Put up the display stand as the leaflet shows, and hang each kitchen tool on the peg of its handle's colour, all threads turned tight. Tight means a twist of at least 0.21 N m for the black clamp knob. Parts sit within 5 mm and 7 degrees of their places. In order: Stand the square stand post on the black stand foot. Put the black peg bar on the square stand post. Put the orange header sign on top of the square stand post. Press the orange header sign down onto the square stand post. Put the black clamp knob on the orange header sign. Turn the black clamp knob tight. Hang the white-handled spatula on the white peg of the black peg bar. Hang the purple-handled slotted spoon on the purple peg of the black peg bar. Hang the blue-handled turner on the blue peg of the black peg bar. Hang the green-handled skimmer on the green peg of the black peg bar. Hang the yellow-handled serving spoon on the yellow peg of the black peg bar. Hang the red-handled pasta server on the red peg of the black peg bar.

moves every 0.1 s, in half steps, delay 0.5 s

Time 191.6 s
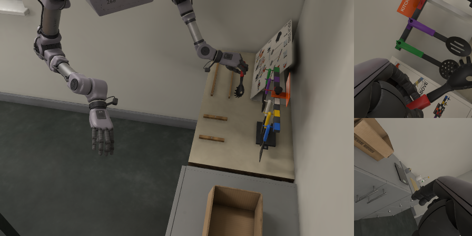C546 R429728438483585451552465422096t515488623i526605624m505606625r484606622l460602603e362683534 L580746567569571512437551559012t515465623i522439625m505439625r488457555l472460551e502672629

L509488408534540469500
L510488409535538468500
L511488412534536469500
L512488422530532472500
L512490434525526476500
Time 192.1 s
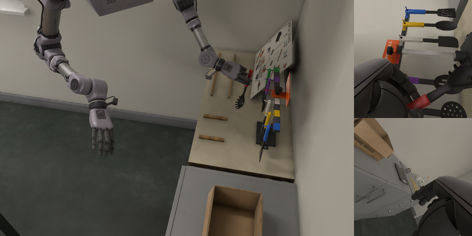C546 R429728438483585451552465422096t515488623i526605624m505606625r484606622l460602603e362683534 L582741542588548501480537591012t515465623i522439625m505439625r488457555l472460551e508678621

L509492449521518482500
L506494468514510490500
L504496483506506494500
hold
L501500498
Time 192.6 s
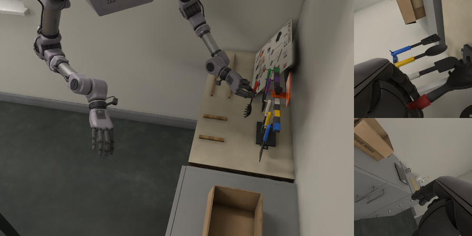C546 R429728438483585451552465422096t515488623i526605624m505606625r484606622l460602603e362683534 L585736518596522481518507598012t515465623i522439625m505439625r488457555l472460551e516682611

Lt505464482m500521489
hold
hold
L503500499
L507500500500502500500
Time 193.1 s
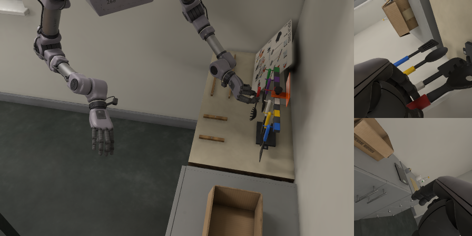C546 R429728438483585451552465422096t515488623i526605624m505606625r484606622l460602603e362683534 L586735511596517476525497597012t515465623i522439625m505439625r488457555l472460551e518682609

L512498500500504500500
L516498501
L517500499
L518500495
L519500493
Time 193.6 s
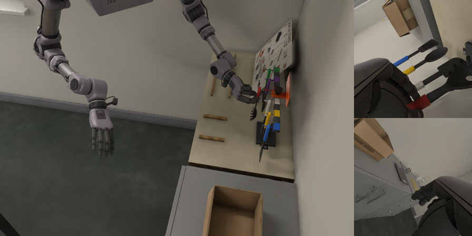C546 R429728438483585451552465422096t515488623i526605624m505606625r484606622l460602603e362683534 L587735511595517475526497597012t515466624i522439625m505440625r488457555l472460551e518682609

L520502494
L521502497
L522502495
L517502496
L511502498
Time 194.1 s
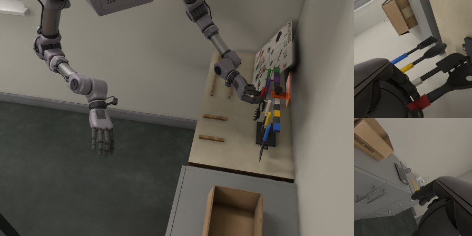C546 R429728438483585451552465422096t515488623i526605624m505606625r484606622l460602603e362683534 L591735510595517474527497596012t515466624i522439625m505440625r488457555l472460551e522681608

L506500499
hold
hold
hold
L500502500
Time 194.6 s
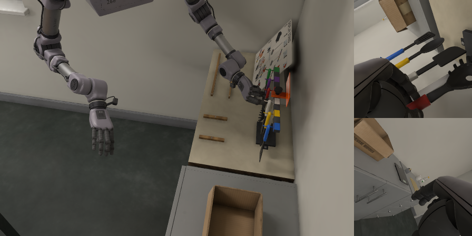C546 R429728438483585451552465422096t515488623i526605624m505606625r484606622l460602603e362683534 L596735510595517474527497596012t515466624i522439625m505440625r488457555l472460551e525681605

L500504500t504472488i499516494m500516492
Lt501490497i500506498m500506498
Lt500501500i500499500m500499500
hold
Li500499500m500499500
Lt500500499i500499500m500499500
Lt500502500i500497500m500497500
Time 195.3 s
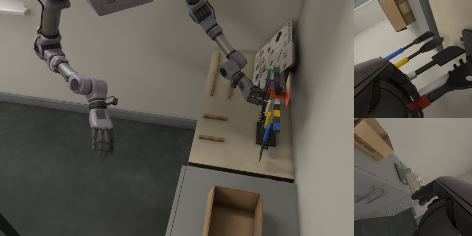C546 R429728438483585451552465422096t515488623i526605624m505606625r484606622l460602603e362683534 L597736509595517474527497596012t515466624i522439625m505440625r488457555l472460551e525681605

Lt500506500i501495500m500495500r500501503l500501502
Lr500501505l501502505
Lt500503500i500499500m500498500r500501505l501502506
L497500501t500502500i500499500m500499500r500501505l500501505
L493500503t500503501i500498500m500498500r500501505l500500504
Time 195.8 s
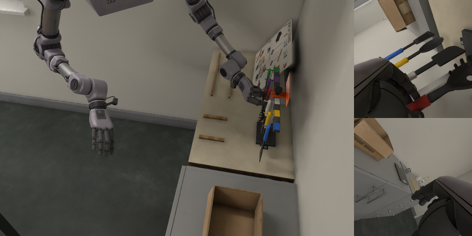C546 R429728438483585451552465422096t515488623i526605624m505606625r484606622l460602603e362683534 L597736510595517474527497596017t515469624i522436625m505437625r488457555l472460551e525681605

L488498504r500502504
L474494507m500498500r500501503
L459492509
L445490515
L434484517
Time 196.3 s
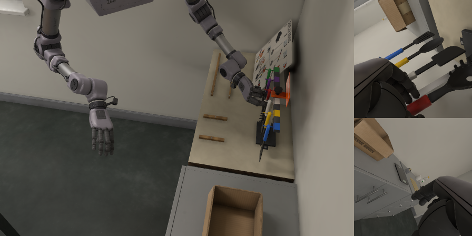C546 R429728438483585451552465422096t515488623i526605624m505606625r484606622l460602603e362683534 L596736510595517474527497596027t515474624i522432625m505432625r488458562l473462557e525681605

L427478517
L420474518i500499500m500499500
L424474515t500504500i500496500m500496500
L435478513t500506500i501493500m500493500
L456484510
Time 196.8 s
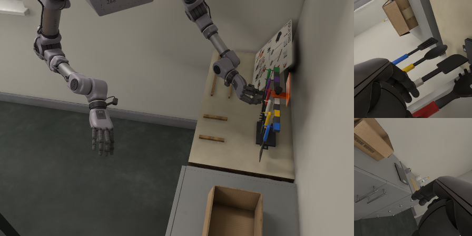C546 R429728438483585451552465422096t515488623i526605624m505606625r484606622l460602603e362683534 L586734512595517474527497596032t515477625i523430625m505430625r489459566l473462559e517681612

L475490505
L489494502
hold
hold
hold
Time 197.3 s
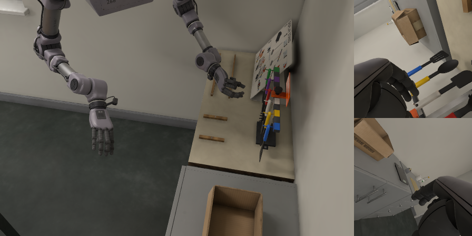C546 R429728438483585451552465422096t515488623i526605624m505606625r484606622l460602603e362683534 L566727517595517474527497596041t515481625i523425625m505425625r489459566l473462559e503679620

hold
hold
L499502497
hold
hold
hold
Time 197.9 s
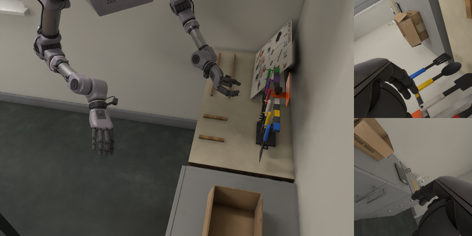C546 R429728438483585451552465422096t515488623i526605624m505606625r484606622l460602603e362683534 L564726517595517474527497596045t515483625i523423625m505423625r489459566l473462559e502679621

hold
hold
hold
hold
hold
hold
